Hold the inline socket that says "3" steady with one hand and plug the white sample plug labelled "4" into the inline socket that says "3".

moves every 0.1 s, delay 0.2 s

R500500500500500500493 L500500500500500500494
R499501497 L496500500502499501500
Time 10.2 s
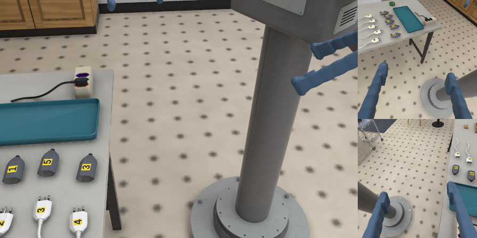C540 R472600479534564431413494451124e471615582 L555592389434566535549503587124e652613370

R498504492501501500485 L491501499505498503487
R496509480 L481502497510497505500
R492515465503503500493 L470503495515495508480
R489521451503503500500e480504463 L461502494519494510500
R486525440504504501493e477507452 L456502494522494512494
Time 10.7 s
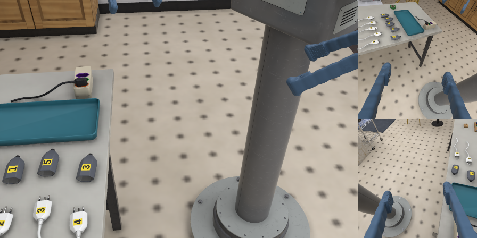C540 R471602476534564431413495452104e470615580 L551593389431562537547499588105e650615371

R486526434504505501500 L453501494523494512500
R485527431504505501493 L452500493524495512493
R485526430504505501500 L451500492524495512500e454541523
R484526430504505501492 L451500492524496511494e452539525
R484526429504506501500 L450500492524497511500
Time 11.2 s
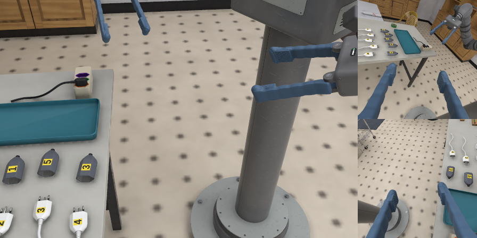C540 R466611452531568434410497456088e461617563 L534593386421539547542479588091e638630376

R484526429504506501493 L451500493524498511493
R485527429503506502500e497505437 L451500493525498511500
R485527430503506502493e501504437 L452500493525499511494
R485527430503505502500e504502437 L453501492525500510500
R484528430504506501492e505499437 L454501492525501510493
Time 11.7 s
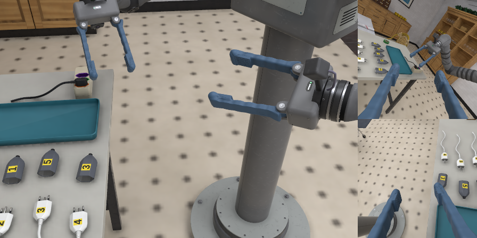C540 R459621425526572436408499462068e457618539 L515593383416510553544457579073e619643385

R484528430504506501500e508496438 L456502492525502510500
R485529431504506502493e510494438 L457504493525503510494
R485530431504506502500e514493438 L459505493524504510500
R485532432504506502497e515489438 L461506494524505510497
R486535433504507502500e516484440 L464508494524506510500
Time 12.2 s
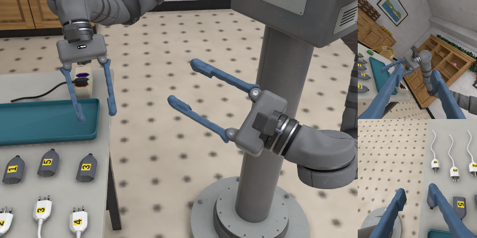C540 R453632398521576439405500468051e458617515 L498594380418481554554440560059e600650397

R486537435504507502500e516477441 L467510495524507510500
R486538439504508502500e519476443 L470512495523508510500
R487538446504508502500e524478444 L473514495522509510500
R490533459504507502500 L477514495520508509500
R494525473 L483512496516507507500
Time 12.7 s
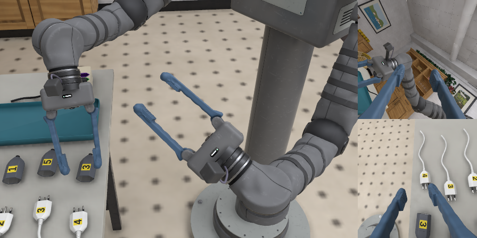C540 R448646373516580442403501475048e464610491 L484597378428453551567433533056e584651406

R496516485 L489509498511504505500
hold
R499504497500501501500
hold
hold
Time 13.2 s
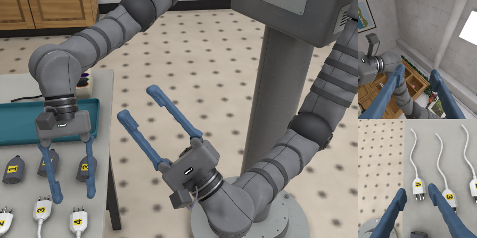C540 R445653364512582444402501480048e471605478 L479601377436439547574435516056e576649409

hold
R500502499
R500511496
R501522493
R501528492500501500500
R501529492
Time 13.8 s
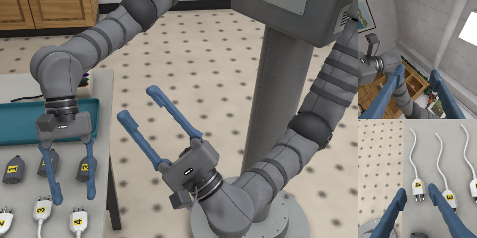C540 R445654364511582444402500480048e471605477 L479601377436438546574435516056e575649409

R501524493
R501518495
R501511496
hold
hold
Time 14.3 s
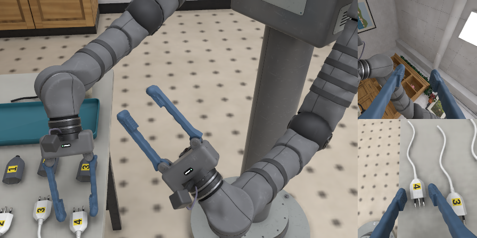C540 R446664361511582444402500481048e476605472 L479601377436438546574435516056e575649409

R500501500500500500460
R499501500500500500460
R500500500500500500460
R500500500
R500500500500500500465
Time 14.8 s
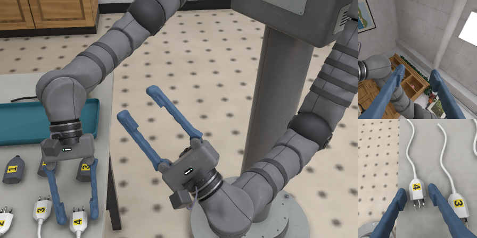C540 R446666360511582444402500481042e477605471 L479601377436438546574435516056e576649409

hold
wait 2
R500495500
R500489501
R501477502500500497500
R502464505500500494500
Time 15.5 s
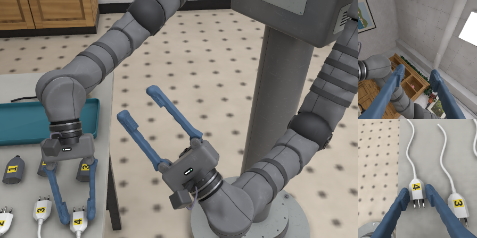C540 R446665360511582444402500481034e477605471 L479601377436438546574435516056e576649409

R505449510500501489500
R507439516499501484500e479490517
R512433523499501480500
R514432529499501478500
R515432535499501478500 L498500501
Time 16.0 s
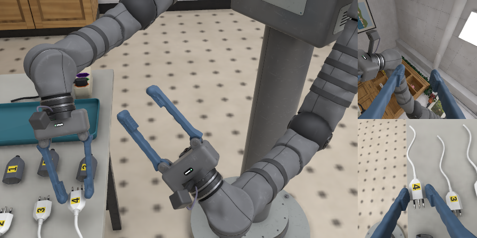C540 R447649364519580443402511483034e471603475 L479601377436438546574435516056e576649409

R517433539499501478500 L495499503
R518434541499500478500e479500531 L492498506
R519435543499500478500e482501530 L489498508
R519436543499500478500e485502528 L488498509
R518436543499500479500e486501526 L487498509
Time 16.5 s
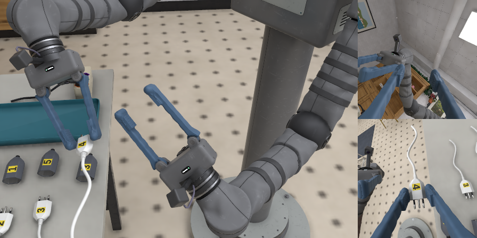C540 R453623377539571441409537485034e462602487 L477601378436438546574435516056e575649409

R517439540499500479500e489500522 L486497510
R515443536499500481500e491499518 L486497510
R511455527500500485500e494499512 L486497510
R507468518500500489500 L487497509
R505482509 L491498507
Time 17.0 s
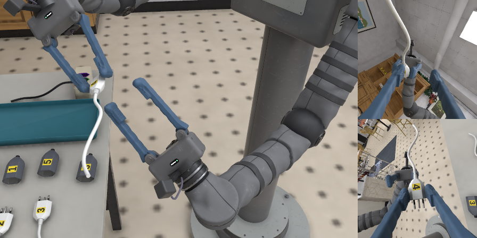C540 R460599392555557439421560485034e457602497 L472600382436438546574435516056e572648411

hold
L498500502
hold
hold
hold
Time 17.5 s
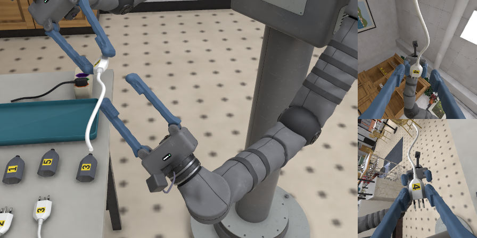C540 R461593396559553439426565485034e456602499 L469600384436438546574435516056e570647412

hold
L492493505500500500497
L485486510501500500495
L480481514
L481481514
L484484511500500500496
L488488509e489495507
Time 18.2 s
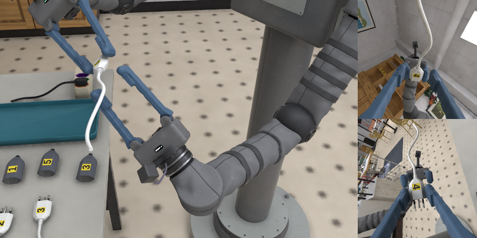C540 R461593396559553439426565485034e456602499 L465596387436438546574435515051e567646414

L492493505
hold
hold
L500499501500500500460
L500499500500500500460
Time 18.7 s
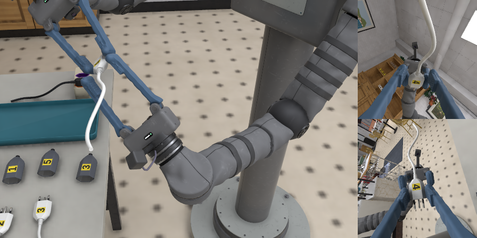C540 R461593396559553439426565485034e456602499 L461592389436438546574435515048e563645416

L500500500500500500467
hold
hold
hold
R500500501500500500524
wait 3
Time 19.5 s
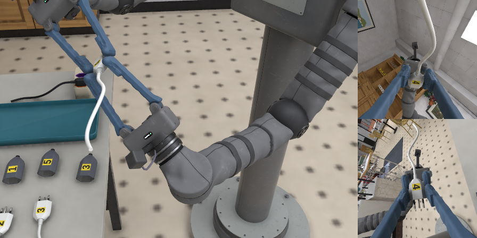C540 R461593396559553439426565485034e456602499 L461592390436438546574435515032e563645416

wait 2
R499499500
R497498502
R494495505
R490493510
R485492515500500501500
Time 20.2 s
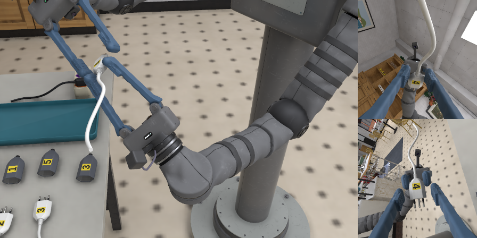C540 R461593396559553439426565485058e455602499 L461592389436438546574435515032e563645416

R480493519501500503500
R476499521503500507500 L501501500501500496500
R475507522505501510500 L502504498503500491500
R476518520506501513500 L503508495506499484500
R478529516507501515500 L503511493507499480500
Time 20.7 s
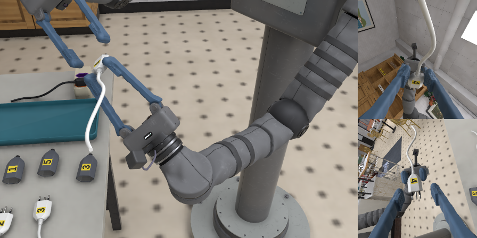C540 R455591401558555440424563485058e452598503 L461592389436438546574434515032e563645416

R481538512507500516500 L502513492508498477500
R485544508507500516500e499506510 L501515491509498476500
R488548505507500515500 L500517490509498475500e517508500
R491550502506501514500 L498518490509498475500
R494551500506501513500 L497520489509498475500
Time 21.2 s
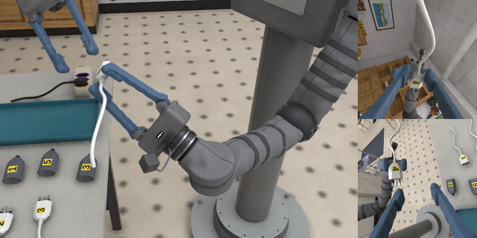C540 R447601408545570445413549491058e449596510 L462596387421453540554417509032e570649418

R495551499506501513500 L496522489509498475500
R496551498506500512500 L495523489509499474500
R497551497506500512500 L494524489509499474500
R498551496506500512500e507517499 L494524488508499474500
R499551495506501513500e509518498 L493525488508498474500
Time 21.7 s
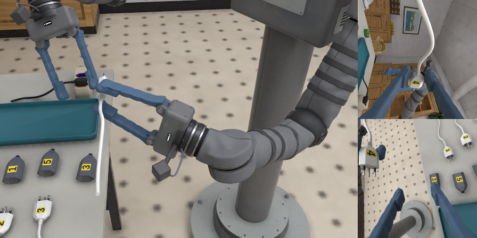C540 R444621408531581451406533495058e451601512 L461604383409478534524403499032e576651415

R499550495506501514500e509518497 L493527488508498474500
R500550495506501514500e508515497 L492528487509498474500
R500546495506500514500e504508498 L492528487509498475500
R500541496506500514500e501501499 L491528487509498475500
R499532498505500513500e498496499 L491528487508498474500
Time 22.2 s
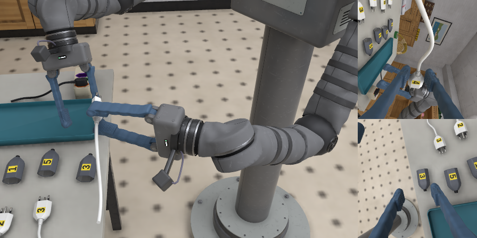C540 R444641406516589457402517498058e454608511 L458614379405506532489401488032e577648405

R499522499504501510500e497493500 L491528487508499474500
R499513500503501507500 L493524489507499478500
L496516493
R500503500 L499508496502499492500
hold
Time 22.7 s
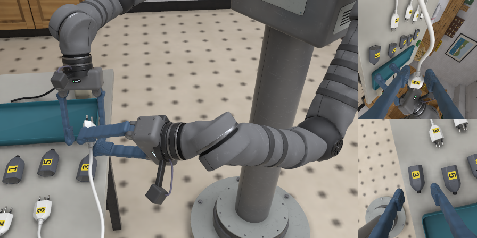C540 R444653405502593464400502499058e454607510 L454625374411533532458412477032e574641394

hold
L499500500500500500500
hold
R501506499
R501517497
R501527495e503506498
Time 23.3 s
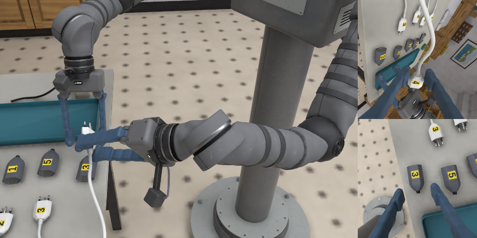C540 R443654405500593464400500499058e453607510 L454627373414539532453416475032e573639392

R501530494e503505497
R500527495
R500521496
R500516498
hold
